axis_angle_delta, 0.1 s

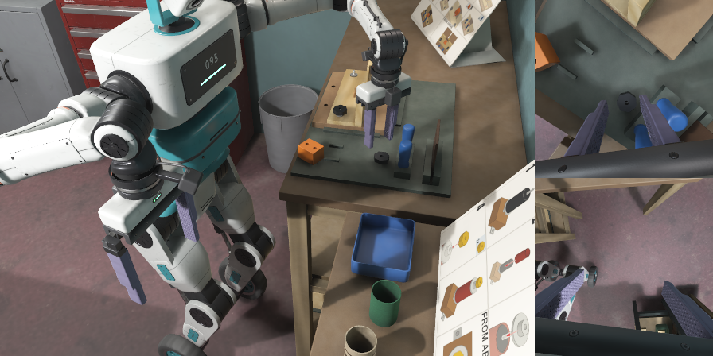R 346 -448 1101, 0 0 -100, 0 -100 0, 128. L 474 218 933, -1 0 -100, 53 85 -1, 52. Base. Camera 775 -795 1707, -41 64 -65, 87 48 -7

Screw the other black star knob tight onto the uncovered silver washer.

right position: 0.0 0.0 0.0
left position: 1.2 -0.4 -0.9; rotation: -0.01 -0.03 1.00 10.2
base: 0.0 0.0 0.0
